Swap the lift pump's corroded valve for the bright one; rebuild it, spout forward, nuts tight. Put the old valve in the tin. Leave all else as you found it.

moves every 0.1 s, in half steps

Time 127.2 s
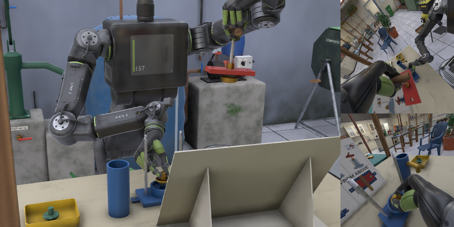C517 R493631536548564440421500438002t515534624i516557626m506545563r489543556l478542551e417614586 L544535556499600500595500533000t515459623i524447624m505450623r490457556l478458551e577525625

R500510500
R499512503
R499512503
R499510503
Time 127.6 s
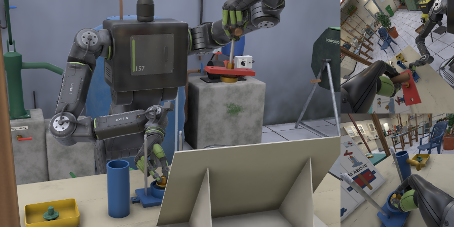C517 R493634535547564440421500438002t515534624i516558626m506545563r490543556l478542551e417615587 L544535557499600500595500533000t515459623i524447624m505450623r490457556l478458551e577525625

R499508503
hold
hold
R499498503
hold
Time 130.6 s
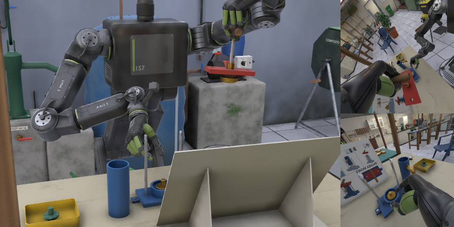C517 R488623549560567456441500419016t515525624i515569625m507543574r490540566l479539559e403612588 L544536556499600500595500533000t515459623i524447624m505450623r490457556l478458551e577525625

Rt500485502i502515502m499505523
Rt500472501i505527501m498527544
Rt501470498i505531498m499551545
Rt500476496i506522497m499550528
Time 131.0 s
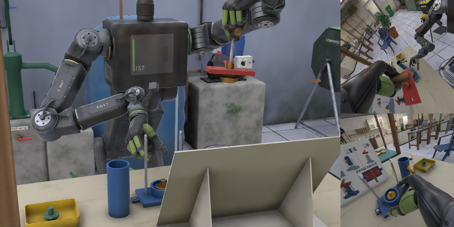C517 R488623549560567456441500419065t515501626i519595627m503566617r490540566l479539559e403612588 L544535556499600500595500533000t515459623i524447624m505450623r490457556l478458551e577525625

Rt500487497i505511497m503538508
Rm502520500
hold
hold
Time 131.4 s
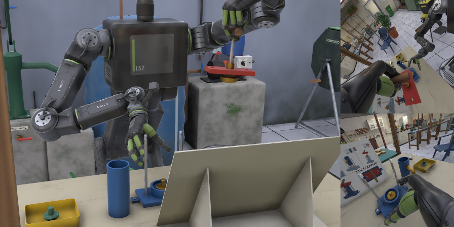C517 R488623549560567456441500419096t515488623i523603625m506604625r490540566l479539559e403612588 L544535556499600500595500533000t515459623i524447624m505450623r490457556l478458551e577525625

R498492501501496502500t500505501i500496500m500493500
R497484499502490504500t500512501i500491500m500488500
R496472497505484509500t500509501m500489500
R496462497505478513500t500506500m500495500
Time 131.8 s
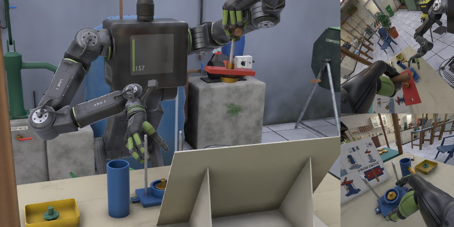C517 R488620549561570462447500416082t515497624i523593627m506595625r490540566l479539559e401610586 L544535556499600500595500533000t515459623i524447624m505450623r490457556l478458551e577525625

R496448497508474519500t500503500m500498500e491454462
R498438496510474522500t500506501i500502500m500497500e502446453
R503430496510476527500t500502500i500501500m500499500e521444450
R503426496510478531500
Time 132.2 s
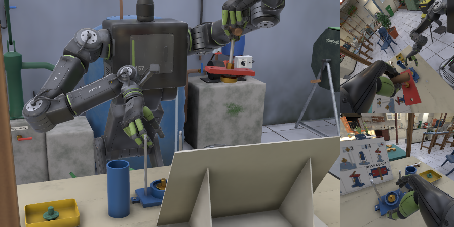C517 R488608548555581478463499407076t515502625i524594626m506592625r490540566l479539559e402599577 L543535556500600500595500533000t515459623i524447624m505450623r490457556l478458551e577525625

R503424496509480534500i500499500
R502426495508480532500t500499500e540428451
R493438488507478530500e512416459
R479452477506476528500e484418475
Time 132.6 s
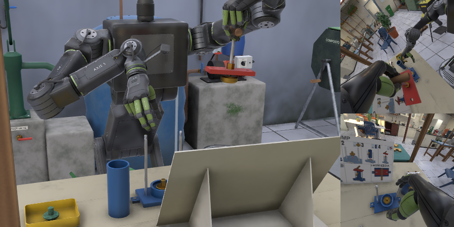C517 R487594546537592491478499402078t515500624i524593626m506593625r490540566l479539559e408584567 L544536556499600500595500533000t515459623i524447624m505450623r490457556l478458551e577525625

R462470464504474528500e459432491
R452484453502472524500e446452504
R447496449501470522500e446474513
R446500447501468522500
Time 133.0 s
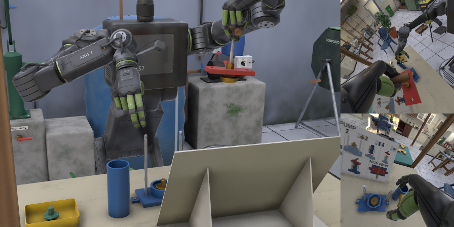C517 R479590539523597498496499400078t515500624i524593626m506593625r490540566l479539559e398573567 L544535557499600500595500533000t515459623i524447624m505450623r490457556l478458551e577525625

R454512443500468521500
R462522441498468517500
R473540437497466515500e482514512
R482550437494466514500e491520509
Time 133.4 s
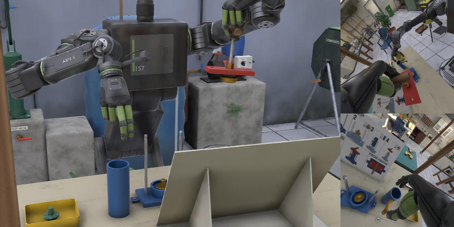C517 R468595524507600502524500403078t515500624i524593626m506593625r490540566l479539559e391573571 L543535556500600500595500533000t515459623i524447624m505450623r490457556l478458551e577525625

R488550445495470512500e500520504
R491542457496476509500
R495528473497484506500
R499512489496492502500
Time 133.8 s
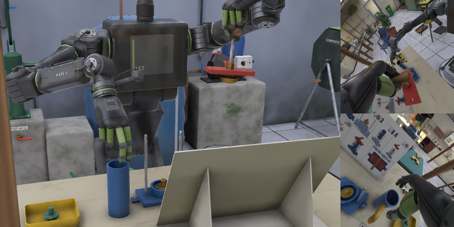C517 R466604514500600501541500409078t515500624i524593626m506593625r490540566l479539559e391576571 L543536556500600500595500533000t515459623i524447624m505450623r490457556l478458551e577525625

R502502499498496501500
hold
hold
R499498503
hold
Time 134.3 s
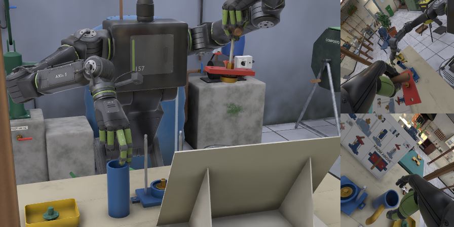C517 R466605513500600500542500409078t515500624i524593626m506593625r490540566l479539559e392576571 L543535556500600500595500533000t515459623i524447624m505450623r490457556l478458551e577525625

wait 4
R502496504
hold
hold
hold
R499506503
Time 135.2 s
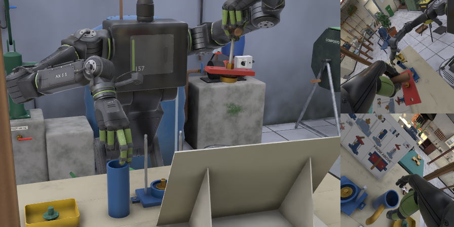C517 R466605513500600500542500409078t515500624i524593626m506593625r490540566l479539559e392576571 L543535556500600500595500533000t515459623i524447624m505450623r490457556l478458551e577525625

R497520499
R497532499500502500500
R500538500
R501534502
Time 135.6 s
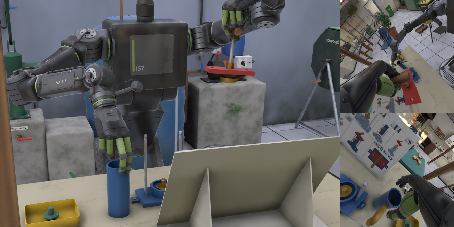C517 R466612512500600500542500409078t515500624i524593626m506593625r490540566l479539559e391579572 L543535556500600500595500533000t515459623i524447624m505450623r490457556l478458551e577525625

R499524503
R499510503
R500502504
hold
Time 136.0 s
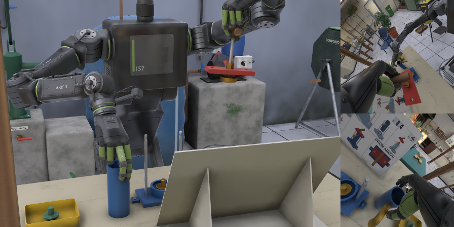C517 R466615512500600500542500409078t515500624i524593626m506593625r490540566l479539559e391580573 L543535556500600500595500533000t515459623i524447624m505450623r490457556l478458551e577525625

Rt500505500i500496500m500495500
hold
Rt500505500i500496500m500495500
Rt500505500i500496500m500495500
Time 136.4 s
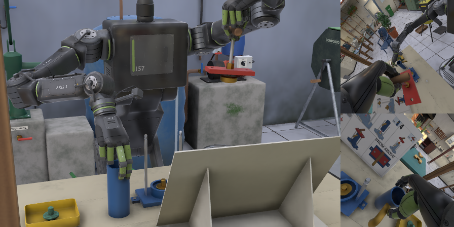C517 R466615512500600500542500409068t515505624i523589626m506588625r490540566l479539559e391580573 L543535556500600500595500533000t515459623i524447624m505450623r490457556l478458551e577525625

Rt500505500i500496500m500495500
Ri500496500m500495500
Rt500504500i500496500m500495500
Rt500504500i500496500m500495500
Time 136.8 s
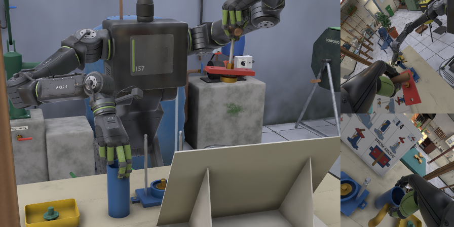C517 R466615512500600500542500409058t515510624i523584626m506582625r490540566l479539559e391580573 L543535556500600500595500533000t515459623i524447624m505450623r490457556l478458551e577525625

Rt500504500i500496500m500495500
Rt500504500i500495500m501500500
Rt501504500i500495500m500501500
Rt501504500i500495500
Rt501507500i500497500m500495499
Rt502521497i499490499m500488498r500501498l500501498
Rt503534492i499483497m499482496r500500497l500500497
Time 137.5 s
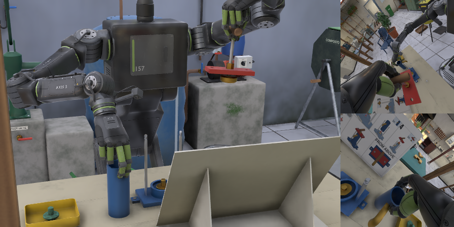C517 R465615512500600500542500409051t514514624i524579626m507580625r490540565l479539558e391580573 L543535556500600500595500533000t515459623i524447624m505450623r490457556l478458551e577525625

Rt504537490i498481496m499482495l501500497
Rt505538489i498480495m499480494r500500497l501500497
Ri498480496r500500497
R501496502499500498500l500500498
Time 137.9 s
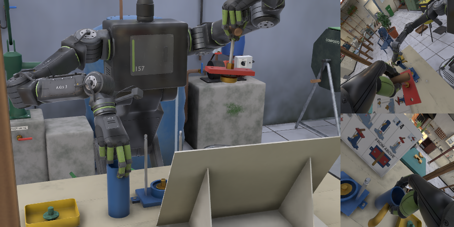C517 R466615513500600500542500409050t514515624i524579625m506580625r490540561l479539555e391580573 L543535556500600500595500533000t515459623i524447624m505450623r490457556l478458551e577525625

Rr500500497l500500498
hold
R501492502r500501497l500501498
R501482502
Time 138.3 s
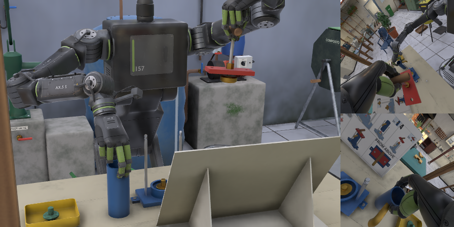C517 R465615512500600501542501409050t514515624i524579625m506580625r490540558l479540553e391580573 L543535556500600500595500533000t515459623i524447624m505450623r490457556l478458551e577525625

R500468509
R499450519r500501498l500501499
R497440533500498500500
R496432548500496500500
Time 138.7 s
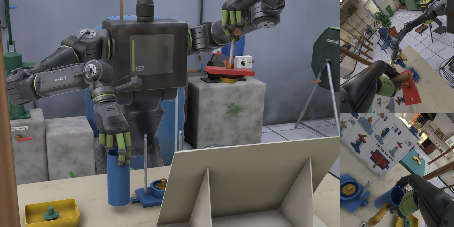C517 R465607517500600500543500410050t515514624i524579625m506579625r490541556l478541551e390578573 L543535556500600500595500533000t515459623i524447624m505450623r490457556l478458551e577525625

R495436555500496500500t502538489m500481495r499502499l500501499
R496438556500496500500
R501448556500496500500
R513456559500494500500
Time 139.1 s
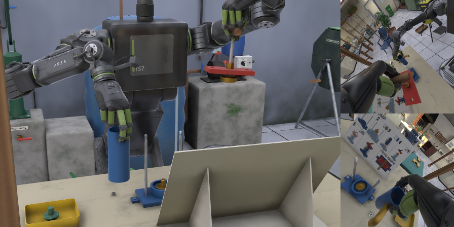C517 R465596528501600499546499411050t515514624i524578625m506580625r490543556l478542551e386574574 L543535556500600500595500533000t515459623i524447624m505450623r490457556l478458551e577525625

R524464562501490502500e509486491
R534470563501488502500e516490487
R543478559500488500500e527496483
R553484551502490499500e542502477
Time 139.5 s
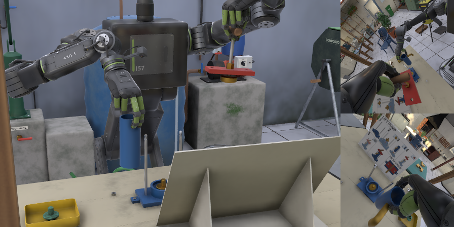C517 R473592540500600499553499415050t515514624i524578625m506580625r489543556l478542551e389572572 L543535556500600500595500533000t515459623i524447624m505450623r490457556l478458551e577525625

R561486537502492499500e556502472
R566492526500492500500e564500472
R567498510500494500500
R562502494497496499500
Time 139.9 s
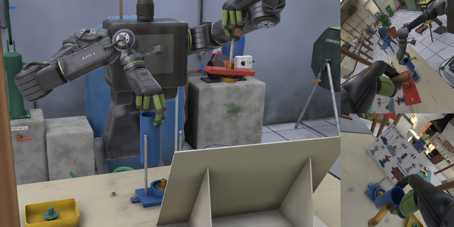C517 R485592544500600500557500418050t515514624i524578625m506580625r489543556l478542551e401572566 L544535556500600500595500533000t515459623i524447624m505450623r490457556l478458551e577525625

R546508484490498494500
R524516485481500485500
R506522490476500481500
R497524495477500483500
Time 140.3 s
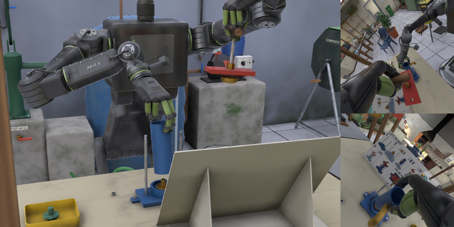C517 R493596540508599488557486419050t515514624i524578625m506579625r489543556l478542551e403577567 L544536556499600500595500533000t515459623i524447624m505450623r490457556l478458551e578525625

R494524501484500488500
R493526508492500493500
R496522509
R498516508
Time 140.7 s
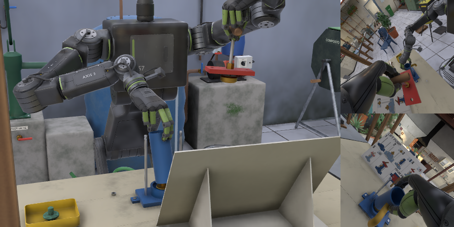C517 R492604540514597481556476420049t515514624i524578625m506579625r489543556l478542551e398583570 L544535556499600500595500533000t515459623i524447624m505450623r490457556l478458551e577525625

R498508508
R494504510
R492498511
R494494510
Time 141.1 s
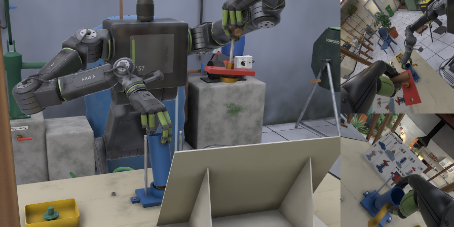C517 R491606541514597481556476420049t515514624i524578625m506579625r489543556l478542551e397584571 L543535556500600500595500533000t515459623i524447624m505450623r490457556l478458551e577525625

R500494504504500503500
R506498494511500508500
R513498486515500510500
R516496483516500512500
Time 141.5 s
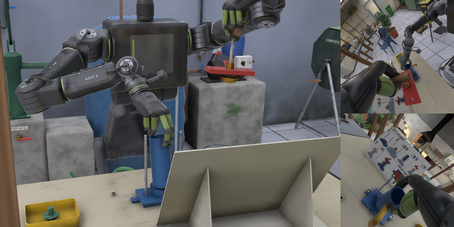C517 R492607539508599489557486419049t514514624i524578625m506579625r489543556l478542551e400583570 L544535556500600500595500533000t515459623i524447624m505450623r490457556l478458551e577525625

R516494480517500514500
R515494481517500514500
R513494486514500509500
R508496493507500505500
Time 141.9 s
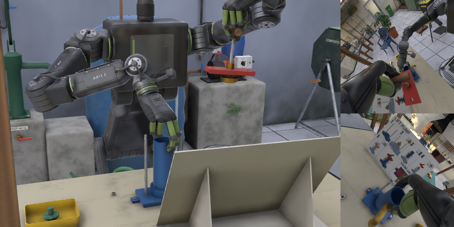C517 R495607535501600499557499418049t515514624i524578625m506579625r489543556l478542551e408580566 L544536556499600500595500533000t515459623i524447624m505450623r490457556l478458551e578525625

R502496499
hold
hold
hold
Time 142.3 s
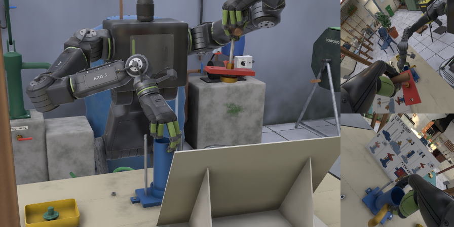C517 R495608535500600500557500418049t515514624i524578625m506579625r489543556l478542551e409580566 L544535556499600500595500533000t515459623i524447624m505450623r490457556l478458551e578525625

R501498502t501529493i498485497m500486496
Rt500510499i499495499m500495499
Rt500499500i500501500m500501500
Rt501497500i500503500m500503500
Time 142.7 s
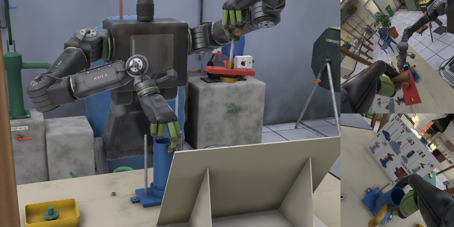C517 R495608535500600500557500418053t514512625i524580625m506581625r489543556l478542551e409580566 L544535556499600500595500533000t515459623i524447624m505450623r490457556l478458551e578525625

Rt501496500i500505500m500505500
Rt501485499i500515500m500515500r500498504l501498504
R497498504t501488499i500513500m500516499r500499504l500499503
R497498504t500493500i500506500m500507500r500498507l501498506
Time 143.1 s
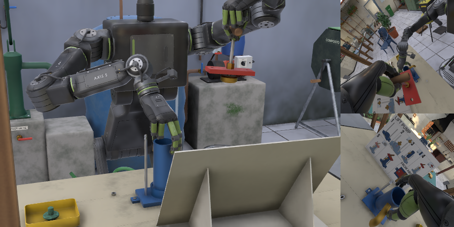C517 R495608535500600500557500418077t515501624i524592626m506594625r490542559l478540553e409580566 L544535556499600500595500533000t515459623i524447624m505450623r490457556l478458551e577525625

Rt500501500m500498500r500500504
Rr500500504l500500503
Rr500500502l500500502
Rr500500502
hold
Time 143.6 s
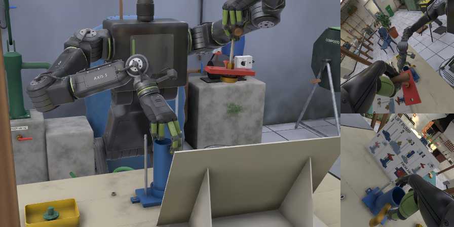C517 R495608535500600500557500418075t515502624i524592626m506592625r490541564l478540558e409580566 L544535556499600500595500533000t515459623i524447624m505450623r490457556l478458551e577525625

Rr500500501l501500501
Rr500499501
R499492503
R499480503r500499501
R497460504e502476492
R495440503
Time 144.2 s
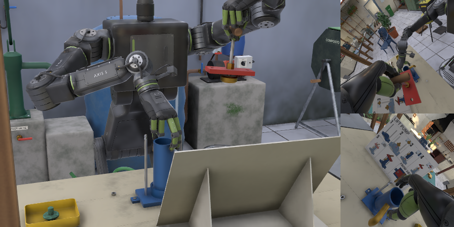C517 R495604535500600500557500418074t515502624i524592626m506592625r490540566l479540559e409578565 L544536556499600500595500533000t515459623i524447624m505450623r490457556l478458551e577525625

R480436501 L495494503
R459446499 L489496501
R431466499 L480504497500498500500
R408484497 L470510491501496497500
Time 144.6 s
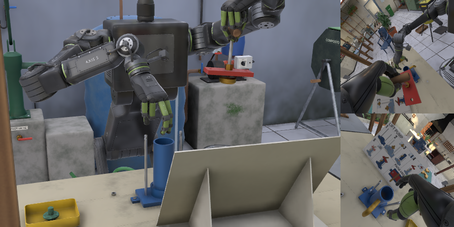C517 R487593535500600500557500418074t515502624i524592626m506592625r490540566l479540559e403573566 L542537556500600500594500533000t515459623i524447624m505450623r490457556l478458551e577525624

R396496497 L456518485501494497500
R392500497 L445524482501494497500
R402506499 L438530477501492497500
R416518500 L433534473501490497500e470506473
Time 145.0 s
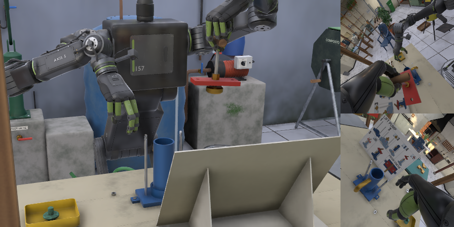C517 R467593534501600500557499418074t515502624i524592626m506592625r490540566l479540559e383572575 L533542552502600502593498537000t515459623i524447624m505450623r490457556l478458551e574527620

R443540504501496502500 L428538471501490497500e464506472
R473566505 L428538471501490497500e459508470
R496586509502494499500 L428538473503492496500e452510469
R507590510 L430538472503490496500e447508469
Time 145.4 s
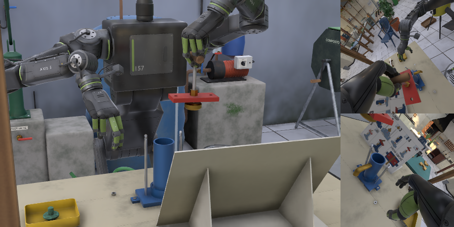C517 R457607534500600500560500420074t515502624i524592626m506592625r490540566l479540559e374574583 L515553544505600504590493544000t515459623i524447624m505450623r490457556l478458551e565529614

R509576509500496500500 L431536473501490497500e447512469
R509552509 L435534476500492496500e445512473
R506528506498498501500 L444532480501494497500e446508477
L453530484501494497500
